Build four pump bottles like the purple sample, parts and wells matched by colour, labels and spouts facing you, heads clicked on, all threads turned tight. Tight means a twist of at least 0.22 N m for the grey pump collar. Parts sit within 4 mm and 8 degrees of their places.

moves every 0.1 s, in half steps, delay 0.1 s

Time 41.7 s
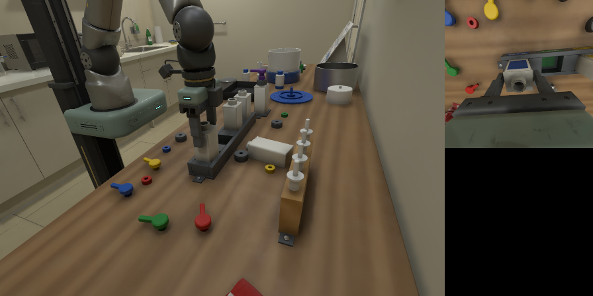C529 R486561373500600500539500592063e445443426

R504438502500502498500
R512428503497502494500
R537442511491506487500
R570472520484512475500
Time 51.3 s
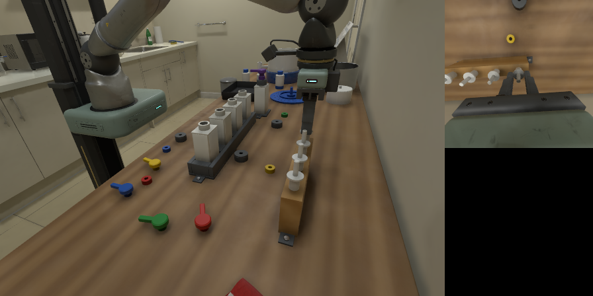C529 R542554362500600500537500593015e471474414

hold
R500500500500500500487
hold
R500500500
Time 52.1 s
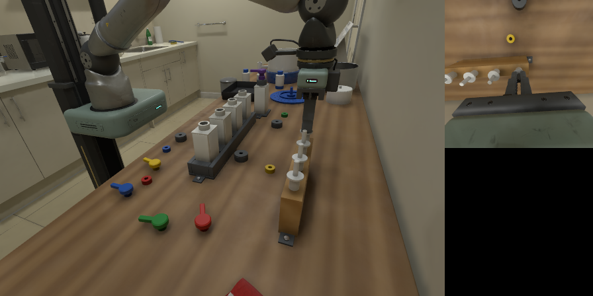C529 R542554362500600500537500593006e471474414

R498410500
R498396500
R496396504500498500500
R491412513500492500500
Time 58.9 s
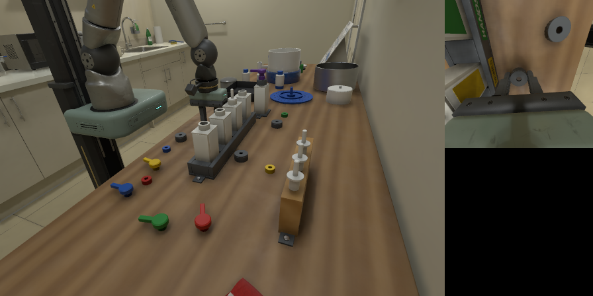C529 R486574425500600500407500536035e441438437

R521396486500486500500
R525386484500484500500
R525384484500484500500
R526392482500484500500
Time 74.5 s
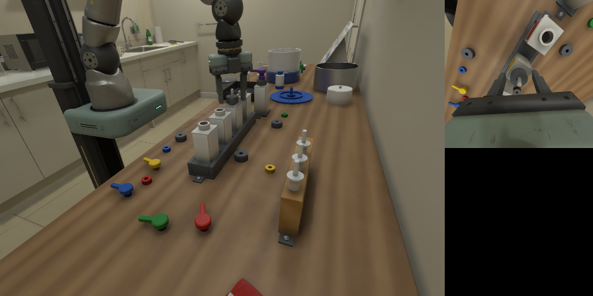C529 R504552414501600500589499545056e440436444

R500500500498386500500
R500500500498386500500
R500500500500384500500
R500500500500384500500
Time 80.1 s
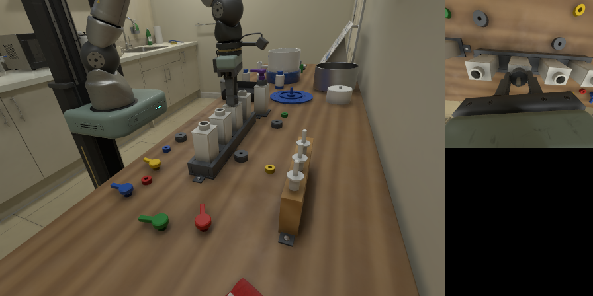C529 R504553414501600500475500403034e446439457

hold
hold
hold
R500484500
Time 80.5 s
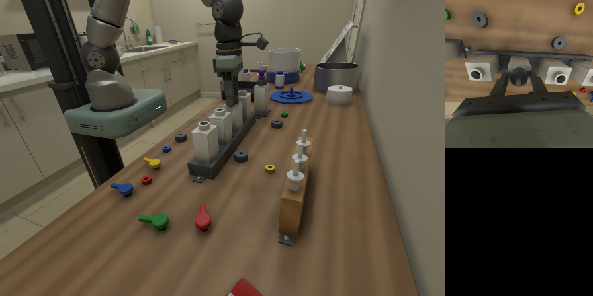C529 R504553414501600500474500403048e446439457

R500456500
R498436500
R500432500
R500448500
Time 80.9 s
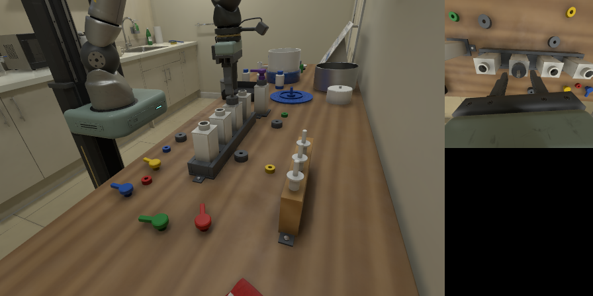C529 R504541414501600500474500404048e439435458

R500476500
hold
hold
hold
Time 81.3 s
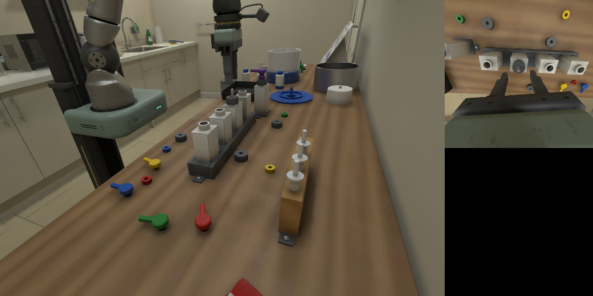C529 R504538414501600500474500404048e438434458

B500496500
B500485500
B500471500
B499458500
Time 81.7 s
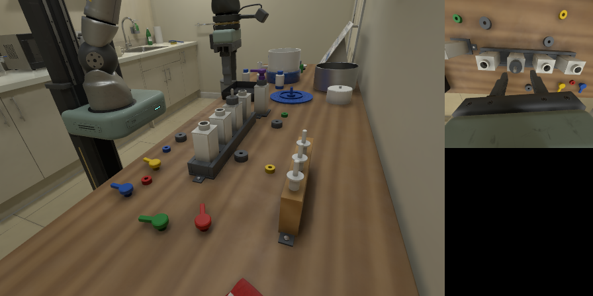C529 R502538408501600499474500404048e436434452

B499448500
B499443500
B499443500
B499447500
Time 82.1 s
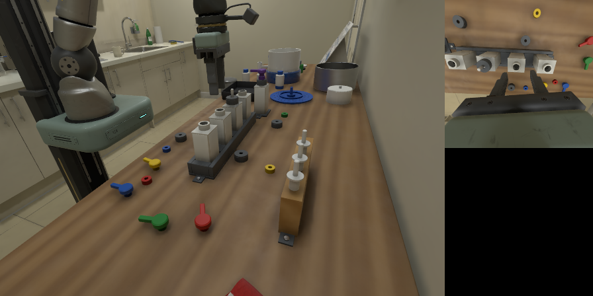C529 R493538389501600500474500404048e429434436

B499455500
B499466500
B499481501
hold
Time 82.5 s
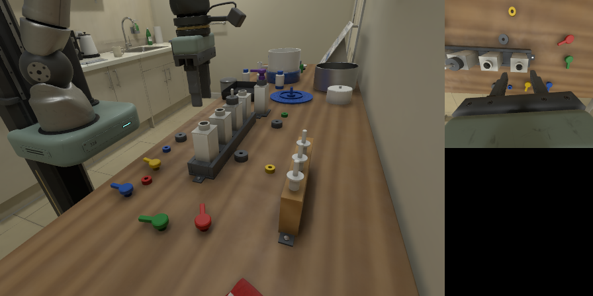C529 R486538372501600500474500404048e421434417

hold
R500500502
hold
hold
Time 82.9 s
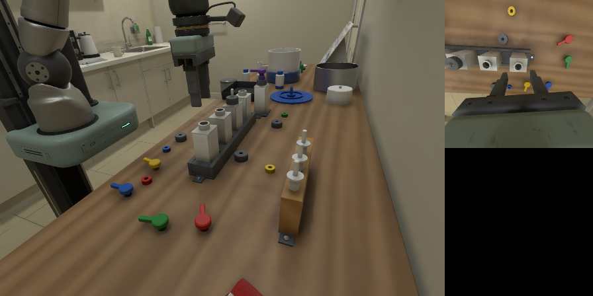C529 R486538372501600500474500403048e420434416

R509488493500486500476
R521478482500466500500
R539488468500438500500
R554502457500414500500
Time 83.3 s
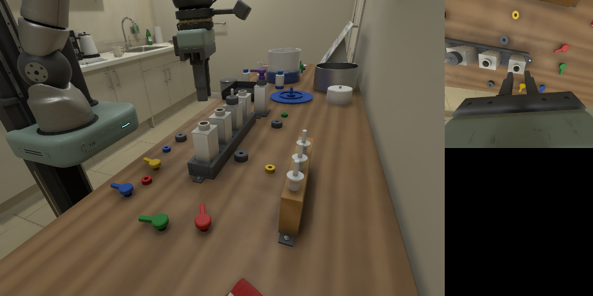C529 R489535369501600500492500400024e421435415

R562508450500402500500
R564508448500398500500
R564508450500396500500
R564510450500396500500
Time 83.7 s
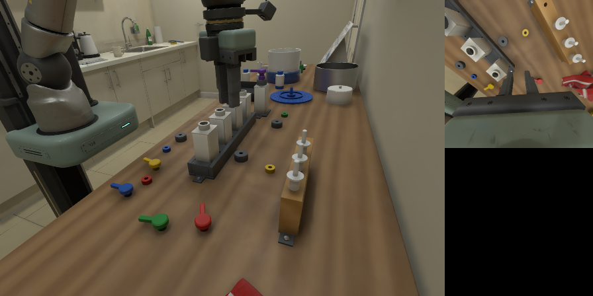C529 R503537359500600500562500421024e432441406

R564508448500396500500
R564508448500398500500
R564508448500398498500
R562508450500398498500
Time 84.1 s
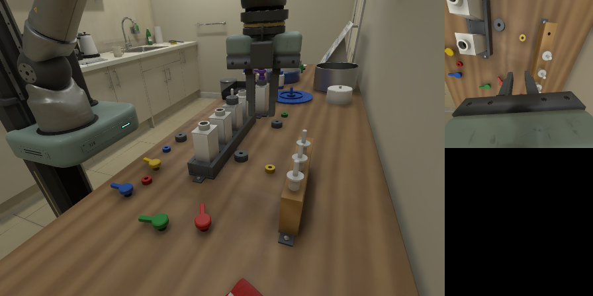C529 R517538347499600501599501489024e443452394

R560510453500402500500
R554514457500412500500
R536526471500440498500
R519534484500470498500
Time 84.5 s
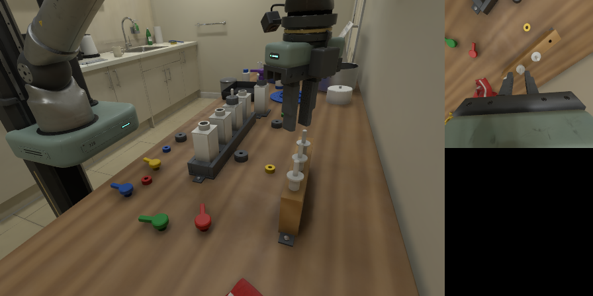C529 R530541337499600501584500554024e451466381

R508522495
R502508498500498500500
hold
hold
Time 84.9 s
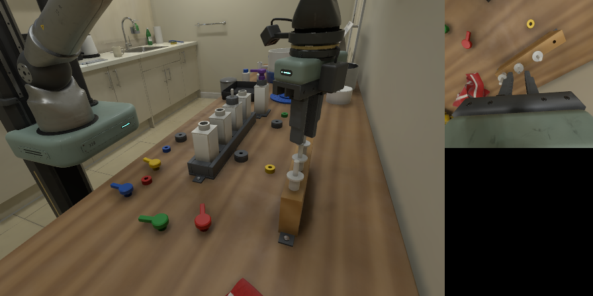C529 R531545336500600501579500561024e453470379

hold
hold
R500500502
R500500504
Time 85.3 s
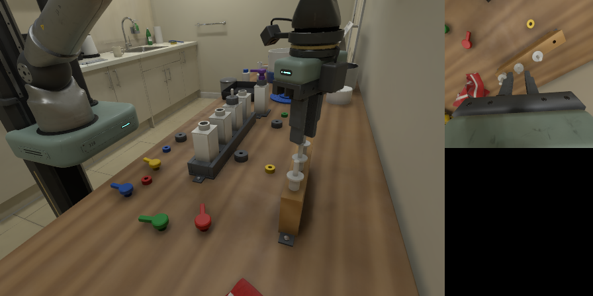C529 R531545336500600501579500561024e453470379

hold
hold
hold
R500516498
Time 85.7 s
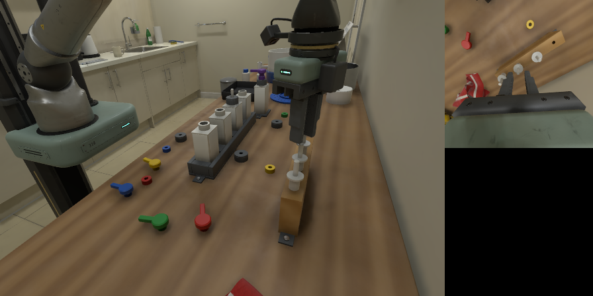C529 R531545337500600501579500561024e453470379

R498534498498500498500
R498542498
R500536500500498500489
R500522500
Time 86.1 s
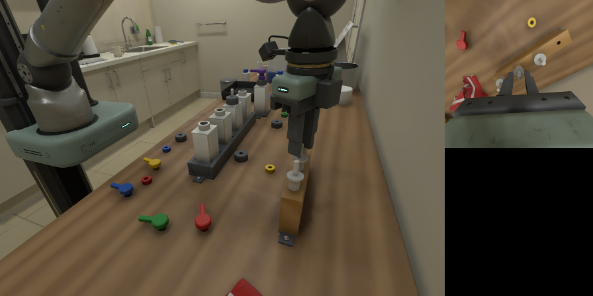C529 R531553337500600500579500562013e454471379

R500508500500500500500
hold
R500500500500500500487
R500500500
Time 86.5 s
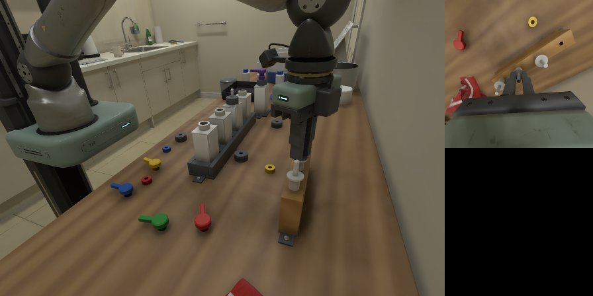C529 R531554337500600500579500562006e454471379

hold
hold
hold
R500468500
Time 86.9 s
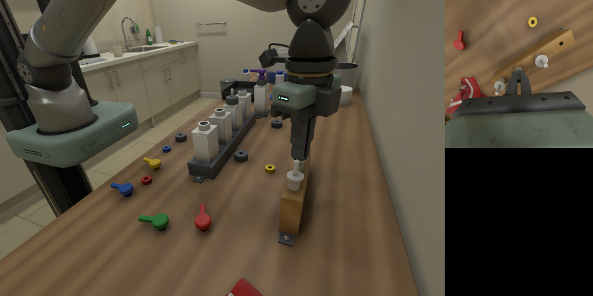C529 R531554337500600500579500562006e454472379

R500434500
R500402500
R498386500
R492390505500498500500
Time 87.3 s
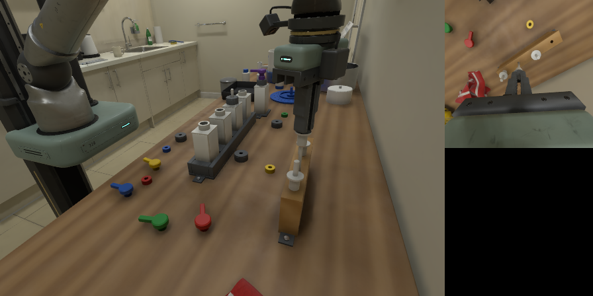C529 R531534337500600500579500562006e451467380

R483410514500494500500
R455444536500486502500
R427470561500476500500
R408482576500470500500
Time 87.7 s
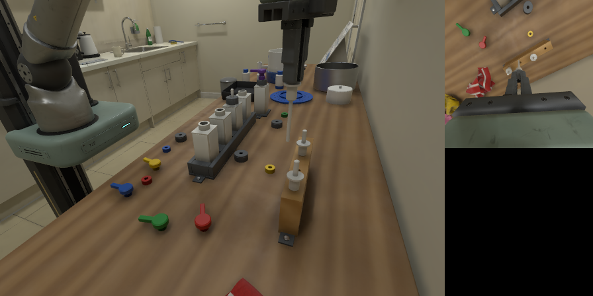C529 R524521342500600500574500568006e446459383

R403488579500466502500
R403488579500466502500
R403486579500468500500
R407488579500468500500
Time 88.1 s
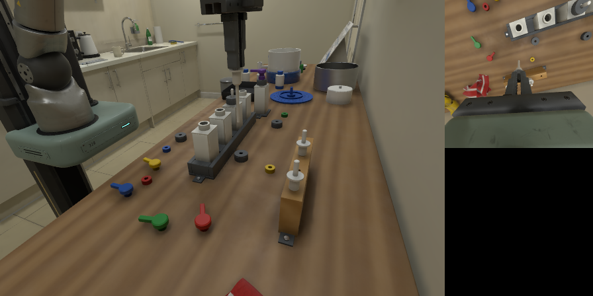C529 R502518359501600499554500584006e425439394

R416494568500472502500
R442512545500480502500
R470528525502490502500
R489522511502496502500
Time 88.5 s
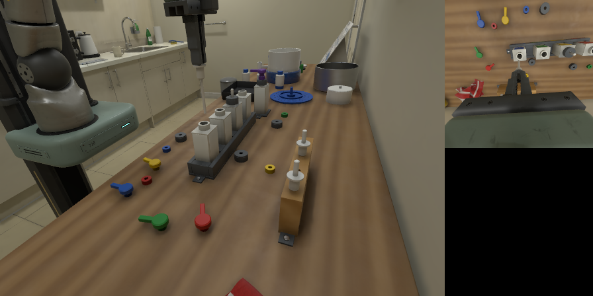C529 R486520372501600500538500593006e406430402

R498508502
hold
hold
hold
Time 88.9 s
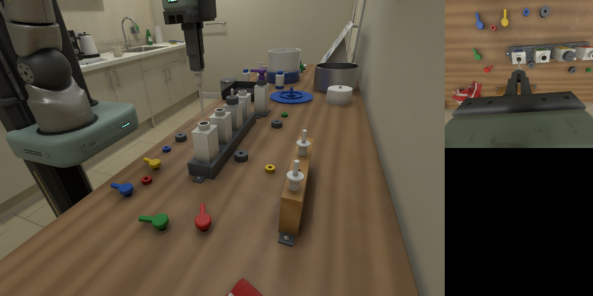C529 R486521373500600500537500593006e407430402

R500514500
R500530500
R500552500
R500570500
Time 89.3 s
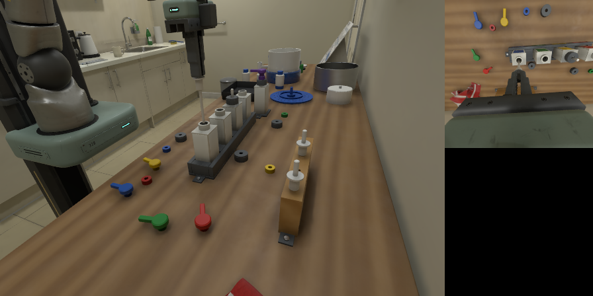C529 R486527373500600500537500593006e409431401

R500576500
R500570500
R500556500
R500544500
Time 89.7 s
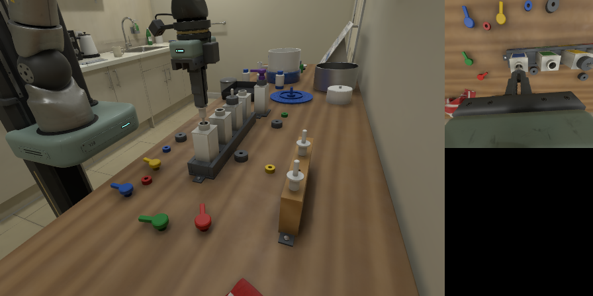C529 R486542373500600500537500593006e416433399

R500534500
R500526500
R500518500
R500512500
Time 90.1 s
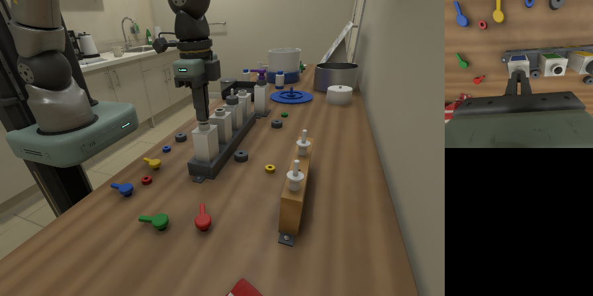C529 R486549373500600500537500593006e419435398

hold
R500502500
hold
hold
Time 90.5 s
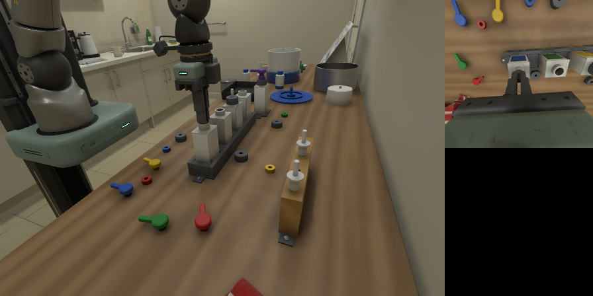C529 R486549373500600500537500593006e419435398

R500500500500500500517
hold
hold
hold
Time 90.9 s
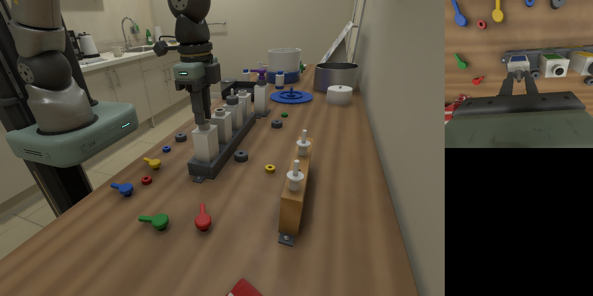C529 R486549373500600500537500593023e419435398

R502484498
R504456496
R511442487
R523448470
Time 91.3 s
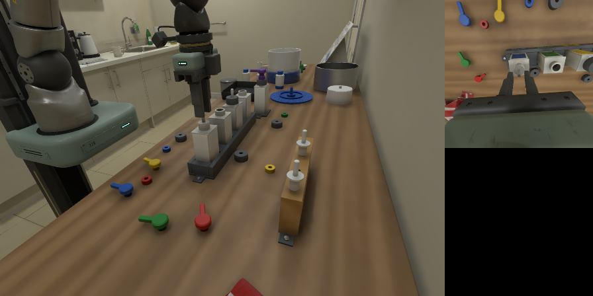C529 R487541371501600500537500593023e416434399

R543468444
R561490422
R574504407
R578508403
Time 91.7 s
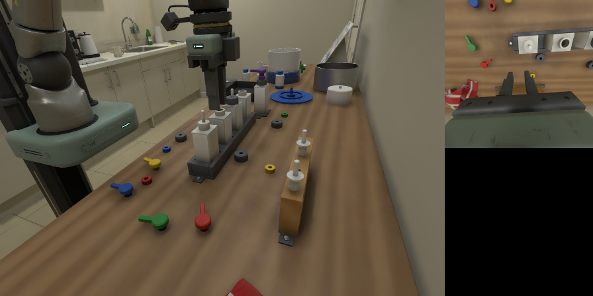C529 R500538356500600500537500593023e426440391

R578508403
R578508405
R576510407
R572510409
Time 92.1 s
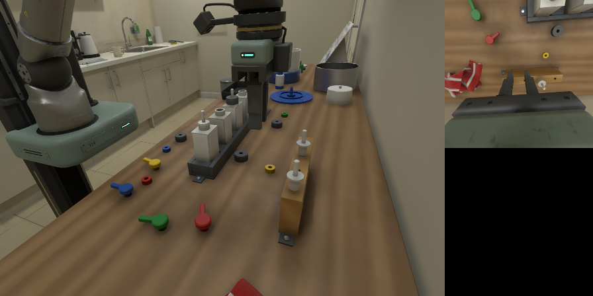C529 R515539337500600500537500593023e438452382

R558518429
R534532457
R517530482
hold
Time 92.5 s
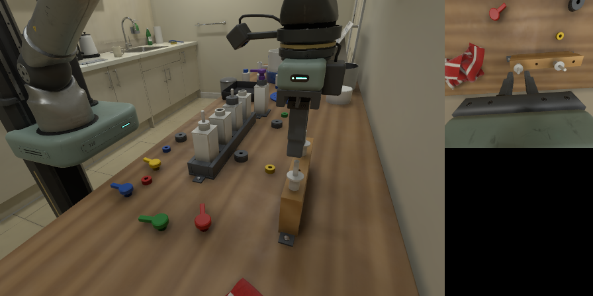C529 R525544324500600500537500593023e449469371

R502502500
hold
hold
hold
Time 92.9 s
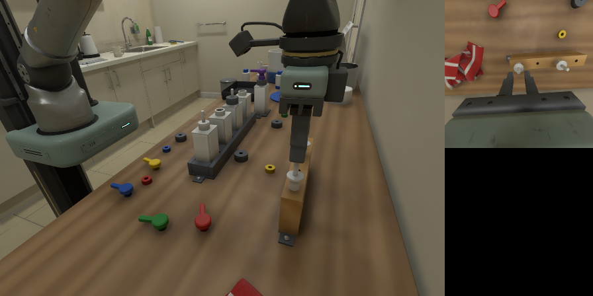C529 R526545324500600500537500593023e450471371

R500516500
R500532500500502502500
R498540500
R500536500500500500489
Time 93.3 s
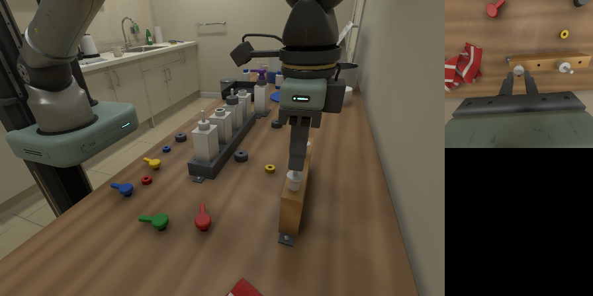C529 R525551324500600500538500592023e451473370

R500522500
hold
hold
R500500500500500500487
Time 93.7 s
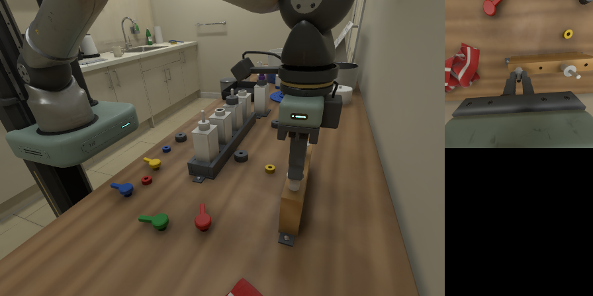C529 R525554324500600500538500593012e451473370

hold
hold
hold
R500468500
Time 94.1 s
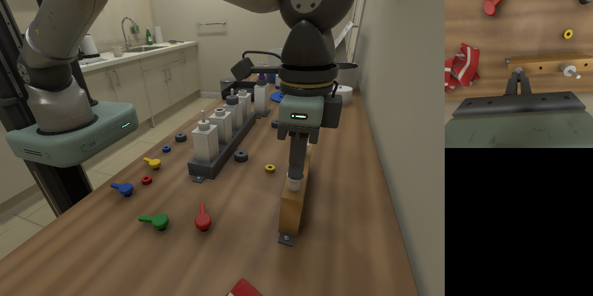C529 R525554324500600500538500593006e451473370

R500430500
R500396500
R498382500
R495392510
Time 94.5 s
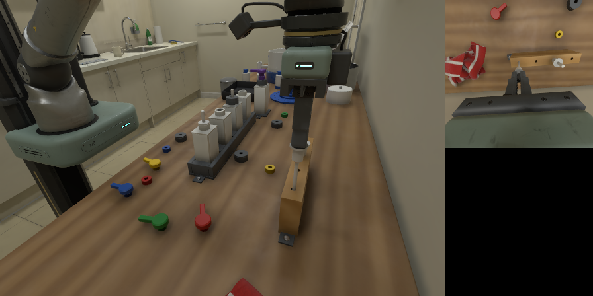C529 R526537324500600500538500593006e449470371

R488414527500498500500
R475450562500496500500
R458476596500494500500
R450486617500492500500
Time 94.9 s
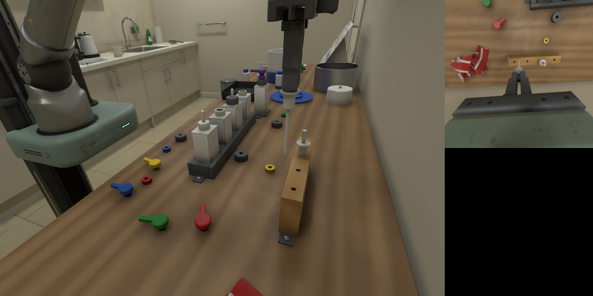C529 R520521337500600500535500594006e441455380

R448488619500490502500
R448490619500490502500
R448490621500492500500
R448490621502492500500
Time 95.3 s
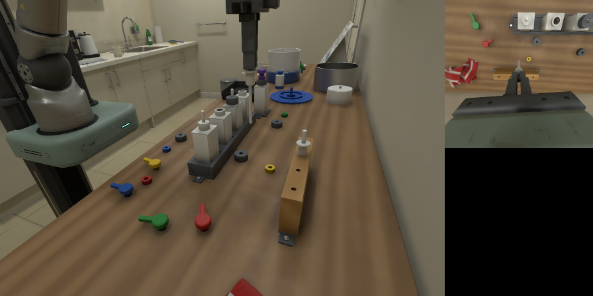C529 R508518363501600499529501596006e426439395

R448490619502492502500
R450490615500492502500
R455494606500492502500
R468512573500494500500
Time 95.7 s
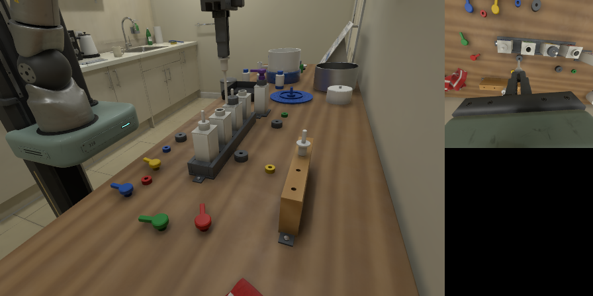C529 R499516386500600499524501597006e415433403

R483530538
R493524515
hold
hold
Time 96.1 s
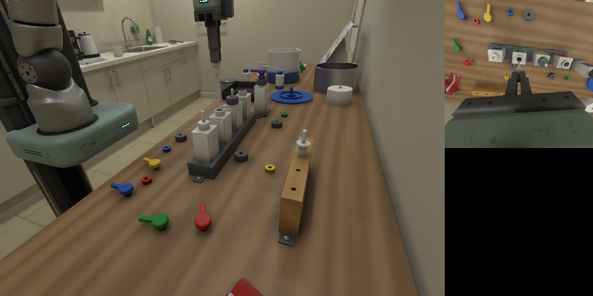C529 R495521394500600499522501598006e411431406

hold
hold
hold
R502500498
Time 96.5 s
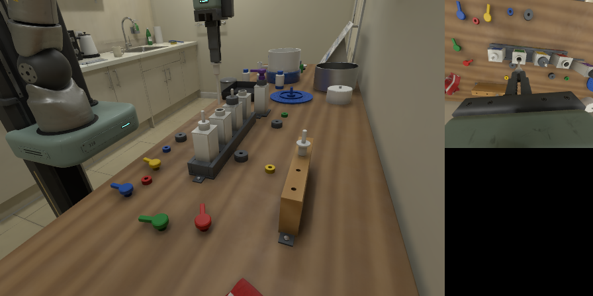C529 R495521393500600499522500598006e411431406

hold
hold
hold
R500514500502498500500
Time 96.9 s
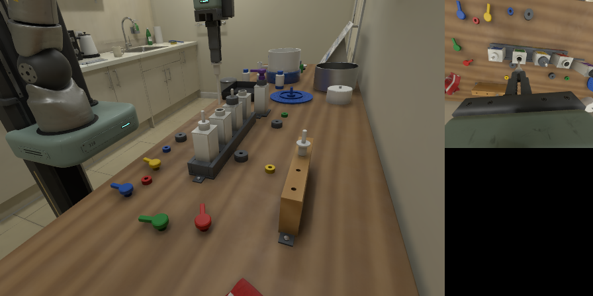C529 R495521393500600499522500598006e411431406

R500530500
R500552500
R500570500
R500576500
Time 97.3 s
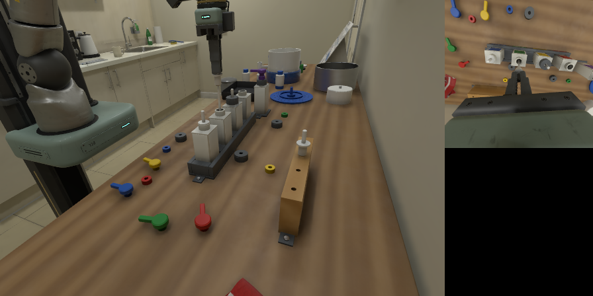C529 R495531393500600500521500598006e415432405

R500572500
R498558500
R500542500
R500532500
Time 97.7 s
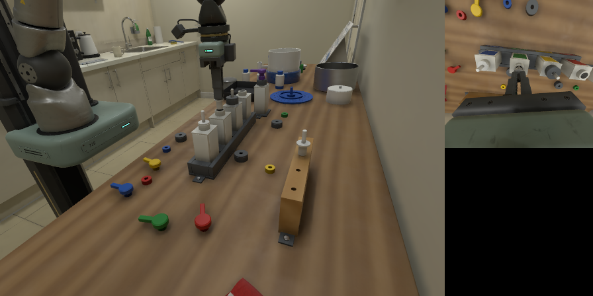C529 R495544393500600500521500598006e420435404

R500528500
R500520500
R500512500
hold
